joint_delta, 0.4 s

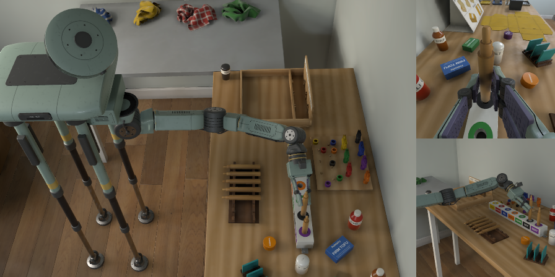R joints -11 81 60 51 71 66 53, 922 -337 137, 11 -87 -48, -99 -13 0, 19. Torso joints 613. Base. Camera 718 -1300 1680, -8 63 -77, 100 4 -7

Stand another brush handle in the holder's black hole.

R499491503503502495506492 B500500500
